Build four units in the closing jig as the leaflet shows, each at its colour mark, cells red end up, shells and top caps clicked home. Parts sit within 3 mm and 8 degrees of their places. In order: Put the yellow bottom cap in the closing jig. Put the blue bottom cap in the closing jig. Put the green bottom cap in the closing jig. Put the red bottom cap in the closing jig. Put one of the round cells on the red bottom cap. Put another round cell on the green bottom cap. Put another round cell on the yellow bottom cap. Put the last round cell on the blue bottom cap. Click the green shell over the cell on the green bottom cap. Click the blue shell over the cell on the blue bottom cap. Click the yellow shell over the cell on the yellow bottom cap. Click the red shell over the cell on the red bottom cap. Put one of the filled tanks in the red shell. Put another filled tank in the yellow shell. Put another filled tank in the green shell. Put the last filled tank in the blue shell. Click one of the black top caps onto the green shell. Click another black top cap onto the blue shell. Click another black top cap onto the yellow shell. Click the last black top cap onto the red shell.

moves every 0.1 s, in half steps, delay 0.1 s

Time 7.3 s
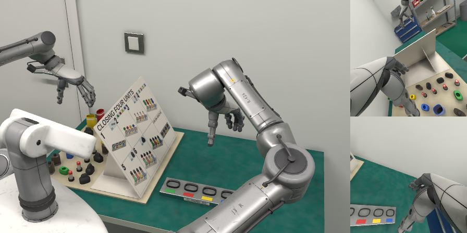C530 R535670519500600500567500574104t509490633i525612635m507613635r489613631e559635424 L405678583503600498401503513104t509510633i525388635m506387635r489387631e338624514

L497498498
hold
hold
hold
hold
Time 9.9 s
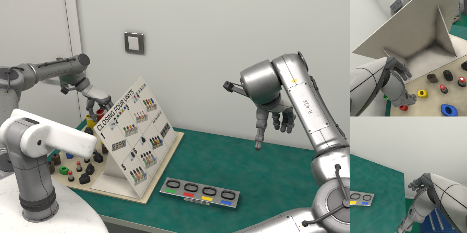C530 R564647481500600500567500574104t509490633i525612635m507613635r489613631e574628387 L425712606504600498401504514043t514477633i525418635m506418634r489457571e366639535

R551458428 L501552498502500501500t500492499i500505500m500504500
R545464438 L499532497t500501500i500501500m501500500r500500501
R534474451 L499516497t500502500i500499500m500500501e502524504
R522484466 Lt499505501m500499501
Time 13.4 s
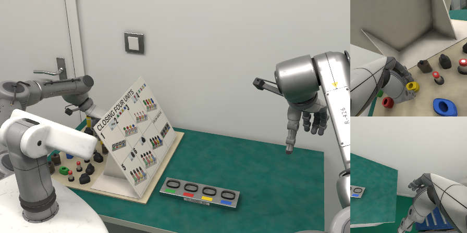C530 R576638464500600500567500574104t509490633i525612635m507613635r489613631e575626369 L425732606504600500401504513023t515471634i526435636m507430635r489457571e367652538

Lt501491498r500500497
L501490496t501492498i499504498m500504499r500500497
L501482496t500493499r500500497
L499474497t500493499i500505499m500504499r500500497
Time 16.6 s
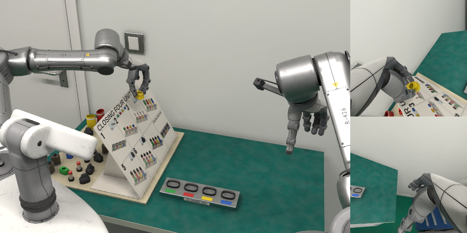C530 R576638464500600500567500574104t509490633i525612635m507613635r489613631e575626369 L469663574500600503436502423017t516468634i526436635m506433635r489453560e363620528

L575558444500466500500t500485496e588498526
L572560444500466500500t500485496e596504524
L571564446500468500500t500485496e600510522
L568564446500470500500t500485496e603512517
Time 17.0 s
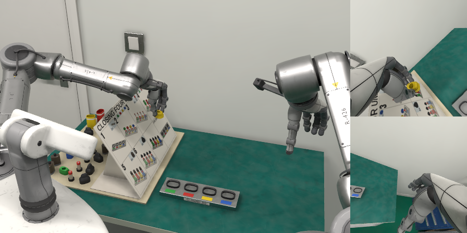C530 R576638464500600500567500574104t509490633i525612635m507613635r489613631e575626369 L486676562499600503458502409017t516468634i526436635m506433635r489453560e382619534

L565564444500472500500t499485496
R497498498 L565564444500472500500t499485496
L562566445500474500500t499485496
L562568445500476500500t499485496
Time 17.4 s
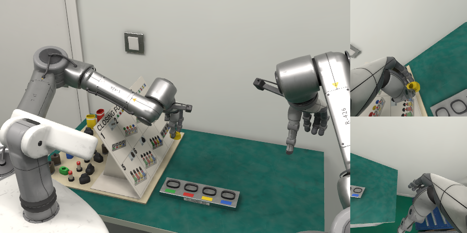C530 R576638464500600500567500574104t509490633i525612635m507613635r489613631e575626369 L500691550499600502478502402017t515468634i526436635m506433635r489453560e404623536

L562568445500476500500t499485495e613532488
L559570445500478500500t499485495e610536481
L559568445500484500500t499485496e602544478
L557568446500488500500t499486496e596548474
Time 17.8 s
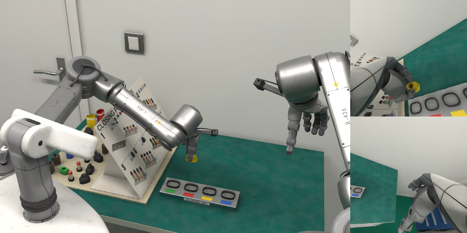C530 R577638464500600500567500574104t509490633i525612635m507613635r489613631e575626369 L514707538498600502495502400017t516468634i526436635m506433635r489453560e427630534

L554564449501494498500t499486496
L549560453t499485496
L535548465t499485496
L521534478t499485496
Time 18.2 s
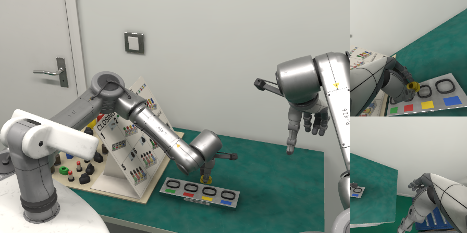C530 R577638464500600500567500574104t509490633i525612635m507613635r489613631e575626369 L526721528497600502499502400017t516468634i526436635m506433635r489453560e445640528

L509518489t499488497i498507498m501505498
L502508494t498490497i499505498m501504498
L499502497t498490497
Lt498489497
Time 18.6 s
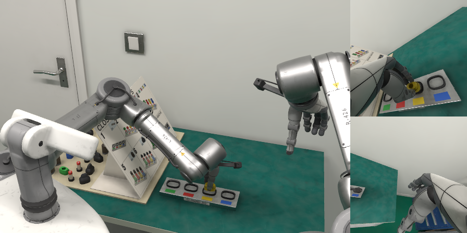C530 R577638464500600500567500574104t509490633i525612635m507613635r489613631e575626369 L529725525498600502499502400018t515468634i526436635m507433635r489453560e449644527

Lt498489497
Lt498489497
Lt498489497
Lt498489497
Lt498489497
Lt498489497
L496498502t498489497
L495500504t498489497
L494500501t498489497
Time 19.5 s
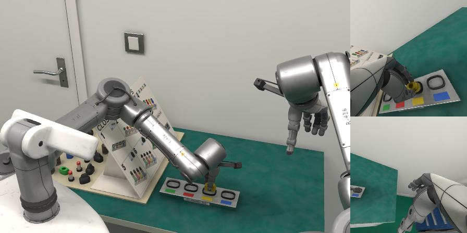C530 R577638464500600500567500574104t509490633i525612635m507613635r489613631e575626369 L529725525498600502499502400018t515468634i526436635m507433635r489453560e449644527

Lt498489497
Lt498489497
Lt498489497
L497500501502498501500t498489497
L497504505502496504500t498489497
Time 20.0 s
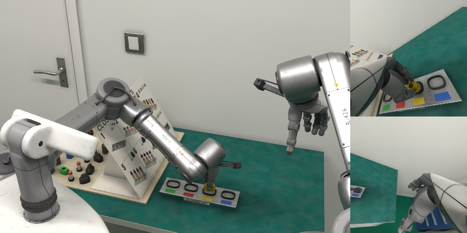C530 R577638464500600500567500574104t509490633i525612635m507613635r489613631e575626369 L528725526498600502499502400018t515468634i526436635m507433635r489453560e449644527

L497508508t498489497
L498508503501500503500t498489497
L497506501t498489497
L496508499t498489497
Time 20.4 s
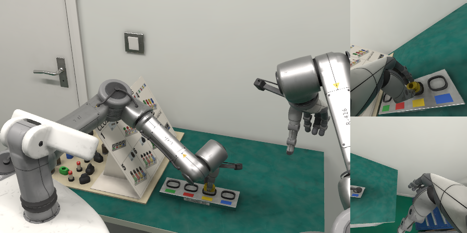C530 R577638464500600500567500574104t509490633i525612635m507613635r489613631e575626369 L528727527495600503501503400018t515468634i526436635m507433635r489453560e450645526

L496510499t499489497
L497508501t499489497
L497504501t499489498
L496504499t499488497m499505498
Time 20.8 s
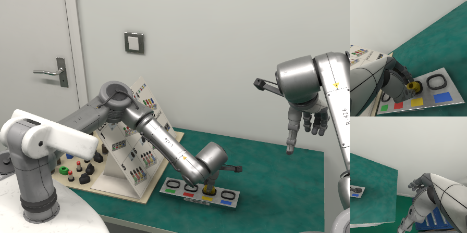C530 R577638464500600500567500574104t509490633i525612635m507613635r489613631e575626369 L528728527495600503501503400018t515468634i526436635m507433635r489453560e451647526

Lt499489498i499505499
Lt499489497
Lt499490497
Lt499488497i498506498
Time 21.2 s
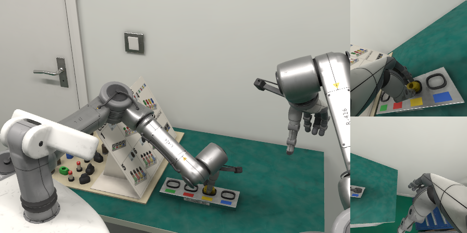C530 R577638464500600500567500574104t509490633i525612635m507613635r489613631e575626369 L528729527495600503501503400018t515468634i526436636m507433635r489453560e451647526

Lt498490497
L497500501t499494499i499503499m500502499
L497502501t500499500i501500500m500501500
L496502499t500501500i501499500m500499500
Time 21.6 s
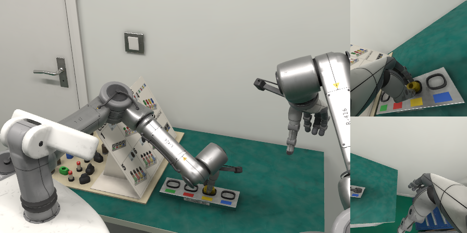C530 R577638464500600500567500574104t509490633i525612635m507613635r489613631e575626369 L528729527495600503501503400018t515468634i525436636m507433635r489453560e451647526

Lm500499500
Lt500501500i500499500m500499500
Li500498500m500498500
L498490499t499504500i500495500m500495500e505494496
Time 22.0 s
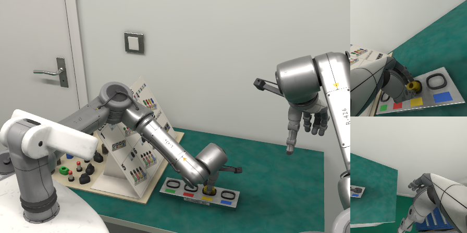C530 R577638464500600500567500574104t509490633i525612635m507613635r489613631e575626369 L528729527495600503501503400021t515470634i526434636m507432635r489453560e451647526

L498470499t499508499i500487499m500492500r500502505e499478497
L497444501t499507499i499489499r500503507e494464498
L496420499t500502500i499494500r500503507
L494408498r500501506
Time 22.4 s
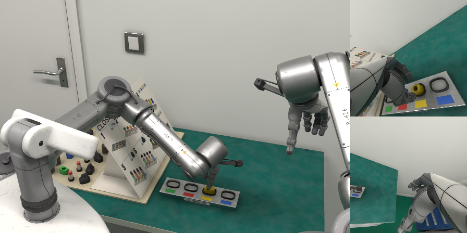C530 R577638464500600500567500574104t509490633i525612635m507613635r489613631e575626369 L528721527495600503501503400038t514477634i526423635m507424635r489456566e450642526

L494400501
L496398502t500499500i500501500r500500503e487442491
L496398502
L496398499
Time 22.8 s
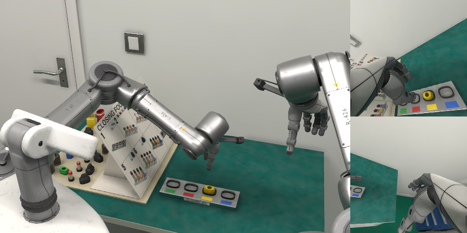C530 R577638464500600500567500574104t509490633i525612635m507613635r489613631e575626369 L528700527496600503501503400036t514476634i526423635m507423635r489456571e446630525

L496400499
L498402499
L501408498e499456480
L501420498
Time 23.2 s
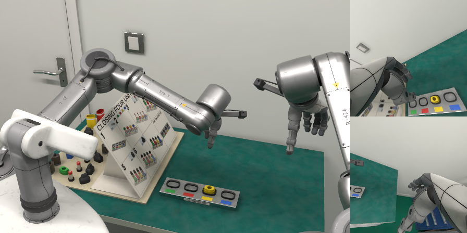C530 R577638464500600500567500574104t509490633i525612635m507613635r489613631e575626369 L528678527496600503501503400036t514476634i526423635m507423635r489457571e443619523

L502440497
L501462498
L497482501
hold
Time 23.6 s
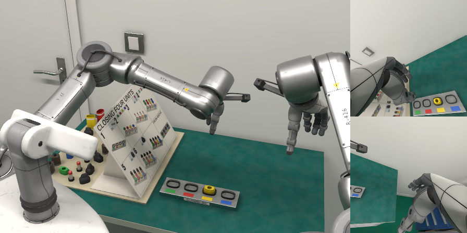C530 R577638464500600500567500574104t509490633i525612635m507613635r489613631e575626369 L528667527495600503501503400036t514476634i526423635m507423635r489457571e443613520

hold
hold
R497500498 L498502499
R496512499e501518506 L498512499e506516499
R497528501e501536506 L496528499e504532498
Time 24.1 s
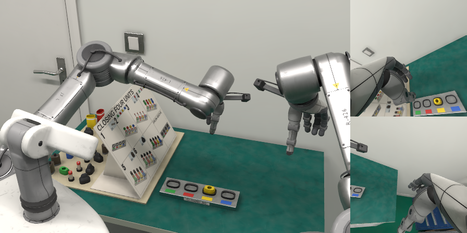C530 R577638464500600500567500574104t509490633i525612635m507613635r489613631e575626369 L529667527495600503501503400036t514476634i526423635m507423635r489457571e443613519

R497542501e501546506 L496542499e503546499
R497548501e502550501 L497550501e505552503
R496546499e502548501 L497548501e505550503
R496540499e501544503 L496542499e504546501
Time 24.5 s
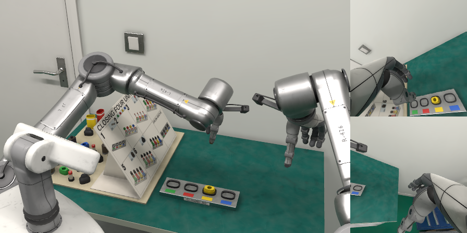C530 R577649464500600500567500574104t509490633i525612635m507613635r489613631e575635369 L529677527495600503501503400036t514476634i526423635m507423635r489457571e443621520

R496538499e499544504 L496538499e503544499
R496538499e499544504 L496538499e504546501
R496536499e501542506 L497538501e504544501
R497528501e500538507 L497530501e504538498
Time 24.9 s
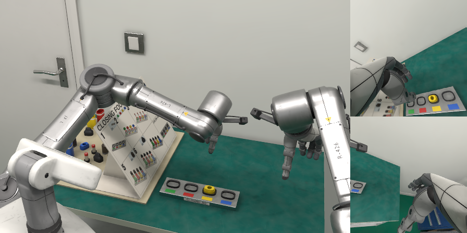C530 R577658464500600500567500574104t509490633i525612635m507613635r489613631e575644369 L528687527495600503501503400036t514476634i526423635m507423635r489457571e443630520

R497512501e498524506 L498514499e502526497
hold
hold
L496498499
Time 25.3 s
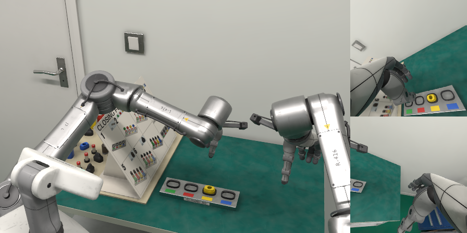C530 R577660464500600500567500574104t509490633i525612635m507613635r489613631e575649369 L529689527495600503501503400036t514476634i526423635m507423635r489457571e443635519

hold
Lt500501500i500499500m500498500
L481490507t500503500i500497500m500497500
L460476517m500497500
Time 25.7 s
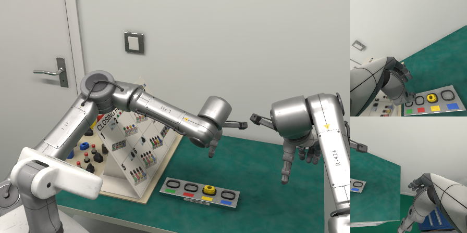C530 R577660464500600500567500574104t509490633i525612635m507613635r489613631e575649369 L528689527495600503501503400037t514476634i526423635m507422635r489457571e443635519

L439466527
L424464536
L415462543e421484523
L411460545500498500500e416484519
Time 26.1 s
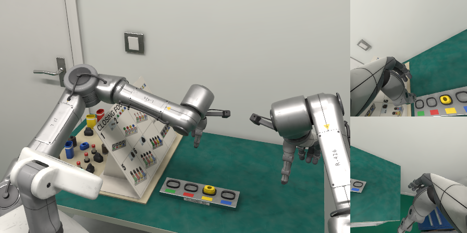C530 R576660464500600500567500574104t509490633i525612635m507613635r489613631e575649369 L515682534496600503501503400042t514478634i526420635m507420635r489457571e430632524

L410458544500496500500e415488517
L410460544499494502500e419492511
L410462544499494502500e421494508
L410462544500494500500e420498505
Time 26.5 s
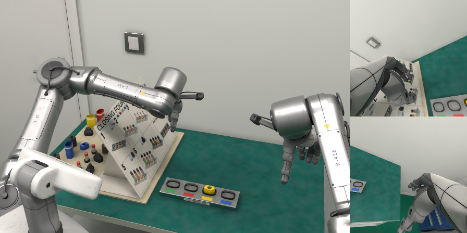C530 R576660464500600500567500574104t509490633i525612635m507613635r489613631e575649369 L495674544496600503504503400042t514478634i526420635m507420635r489457571e411629527

L410462544500494500500e422500502
L411464542500494500500e426502500
L408464543500492500500e427504498
L405464543500492500500e428506494
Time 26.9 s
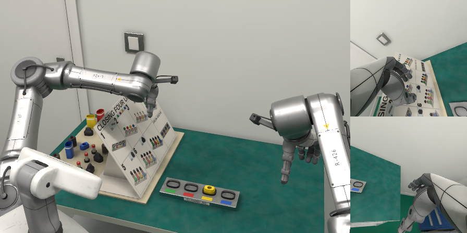C530 R576660464500600500567500574104t509490633i525612635m507613635r489613631e575649369 L476666554497600503508503400042t514478634i526420635m507420635r489457571e392628528

L405468543500492500500
L405472543500490500500
L406478542500490500500
L406486542502490501500
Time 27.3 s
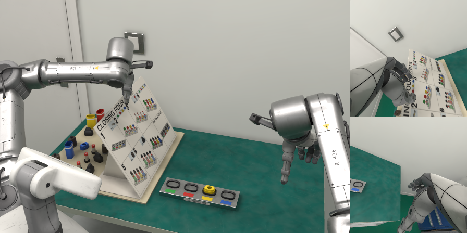C530 R576660464500600500567500574104t509490633i525612635m507613635r489613631e575649369 L455659564498600502515503401042t514478634i526420635m507420635r489457571e375630526

L406502542502490501500
L409518541500490500500e438524486
L413536542501488498500e440526485
L420550543503488499500
